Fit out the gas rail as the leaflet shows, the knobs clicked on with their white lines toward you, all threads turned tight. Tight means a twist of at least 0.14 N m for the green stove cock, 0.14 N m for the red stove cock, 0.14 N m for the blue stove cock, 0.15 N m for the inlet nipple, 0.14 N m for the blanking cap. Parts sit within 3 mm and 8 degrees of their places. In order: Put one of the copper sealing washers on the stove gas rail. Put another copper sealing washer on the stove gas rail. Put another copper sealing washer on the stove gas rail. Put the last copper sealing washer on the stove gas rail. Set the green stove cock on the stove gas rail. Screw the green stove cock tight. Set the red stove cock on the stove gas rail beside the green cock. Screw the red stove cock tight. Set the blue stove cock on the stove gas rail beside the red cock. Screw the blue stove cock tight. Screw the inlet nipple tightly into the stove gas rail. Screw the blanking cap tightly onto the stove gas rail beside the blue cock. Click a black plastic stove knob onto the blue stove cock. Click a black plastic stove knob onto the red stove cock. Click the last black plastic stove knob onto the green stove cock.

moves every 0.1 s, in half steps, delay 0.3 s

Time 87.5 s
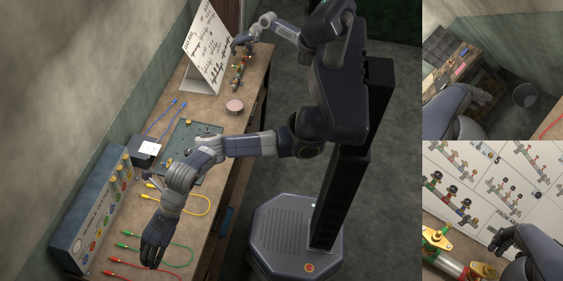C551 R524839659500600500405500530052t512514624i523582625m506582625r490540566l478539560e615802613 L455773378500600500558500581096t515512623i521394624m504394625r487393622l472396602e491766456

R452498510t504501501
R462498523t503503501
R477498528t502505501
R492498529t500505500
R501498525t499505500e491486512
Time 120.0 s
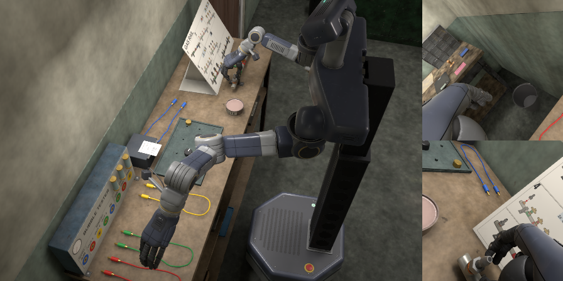C551 R511842623501600500402501481026t515526625i523567625m506567625r490540566l479539560e605812607 L454773378500600500558500581096t515512623i521394624m504394625r487393622l472396602e491766456

R519498458t508505500
R547500481t508510499
R545500512t503504499
R516502535t500501500
R499504552t498499500
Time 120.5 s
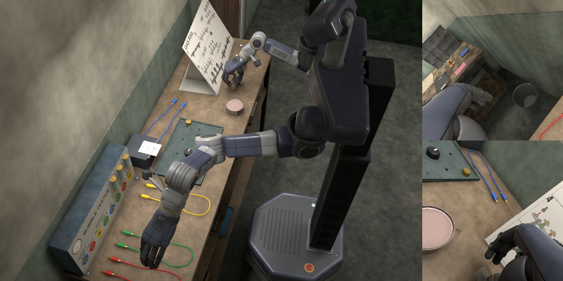C551 R516841614500600500402500481026t516526625i523567625m506567625r490541566l479539560e610816599 L454773378500600501558499581096t515512623i521394624m504394625r487393622l472396602e491766456

R497502565
R482502544
R456500508
R462498476
R494498464
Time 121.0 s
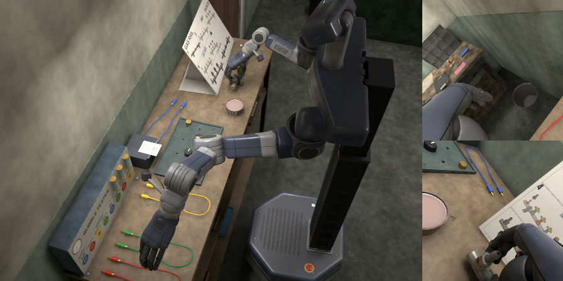C551 R516842624501600500402501481028t515527624i524572626m506568625r490540566l479539560e609814603 L454773378500600501558499581096t515512623i521394624m504394625r487393622l472396602e491766456

R511498456
R505500450
R517500459t508505500e515510479
R547498481t507509499e533510466
R547500511t503504500e524506474
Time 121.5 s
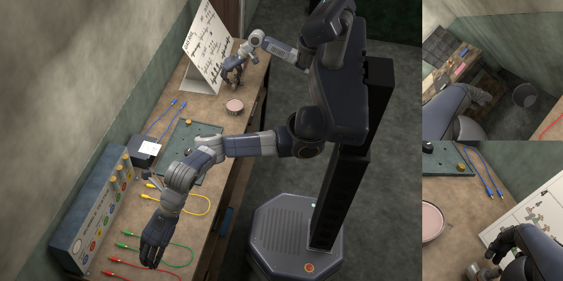C551 R512842618501600500402501481032t509520625i523567625m506567625r490540566l479539560e606815603 L454773378500600500558500581096t515512623i521394624m504394625r487393622l472396602e491766456

R518504533t499500500
R499504552
R497502568
R480502545
R456502508
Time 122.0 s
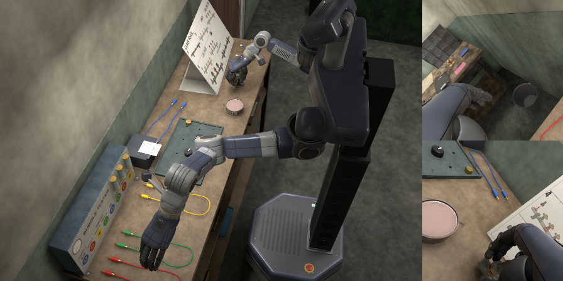C551 R518842617500600500402500480027t516527624i523567625m507572626r490540566l479539560e610817598 L455773377500600501558499581096t515512623i521394624m504394625r487393622l472396602e491766456

R457498487
R479498489
hold
hold
hold
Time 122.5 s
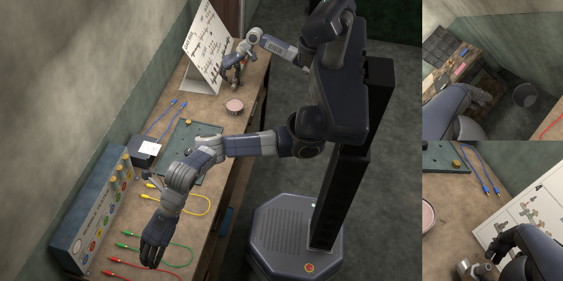C551 R510842623501600500402501481026t515526624i524567625m506567625r490540566l479539560e604813606 L454773378500600500558499581096t515512623i521394624m504394625r487393622l472396602e491766456

hold
hold
R501498497t501501500
hold
hold
R504500495
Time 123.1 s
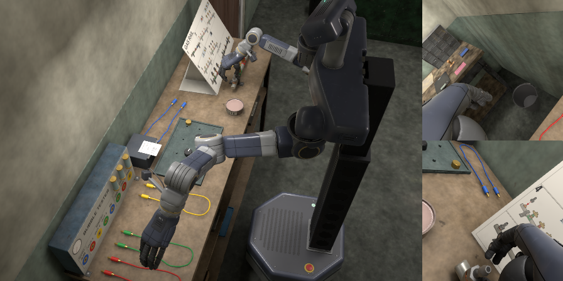C551 R509842623501600500402501481026t514526624i523567625m506567625r490540566l479539560e604813606 L454773378500600501558499581096t515512623i521394624m504394625r487393622l472396602e491766456

R512500481
R519500465t502501500
R513500452t505500500e511512479
R506500449t510502500
R527498464t511507500
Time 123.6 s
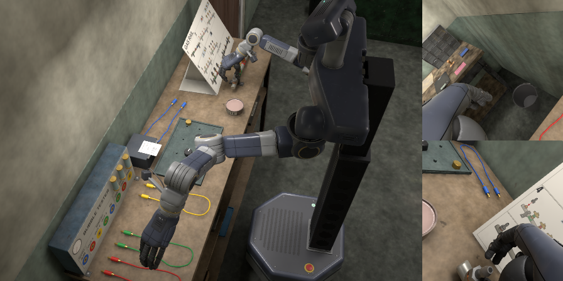C551 R511842621500600501402500481025t509527624i523567625m506567625r490540566l479539560e605815603 L454773378500600500558499581096t515512623i521394624m504394625r487393622l472396602e491766456

R552500494t506508499
R537502522t499501500e514504484
R508506544t497499500
R496506559t496498500
R494502562t498499500
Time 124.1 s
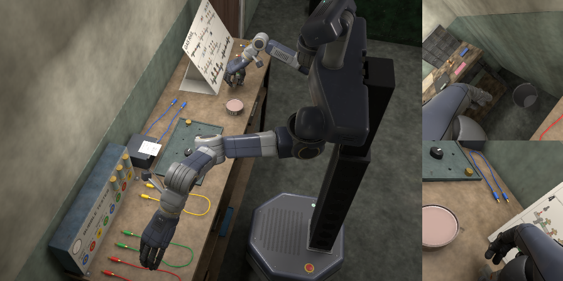C551 R517842614500600501402500481024t519527624i523567625m506567625r490541566l479539560e610818597 L454773377500600501558499581096t515512623i521394624m504394625r487393622l472396602e491766456

R472500531m500496499
R455500495
R474500469
R504498460
R510498454m500501500
